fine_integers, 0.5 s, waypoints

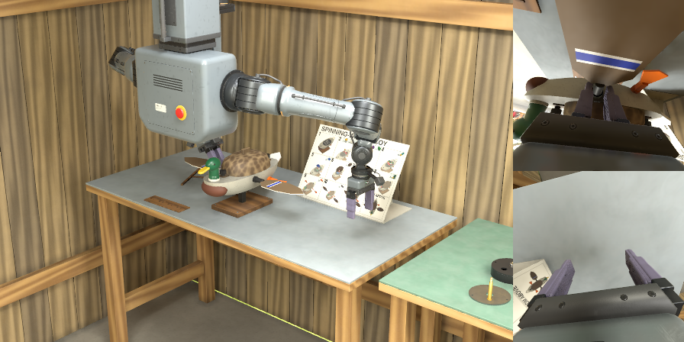R 397 -404 912, 0 0 -100, -100 1 0, 94. L 357 226 947, 0 -57 -82, 100 -1 0, 23. Base. Camera -1675 -1798 1941, 70 63 -34, 67 -75 -1
39727,-40421,91213,22047,-22329,18,9396,35697,22615,94737,18863,18707,-5834,2302,0,0,0

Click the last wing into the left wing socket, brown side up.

39726,-40377,91202,22064,-22338,-8,9396,36268,24295,99011,19030,18879,-5554,2305,0,-1,1
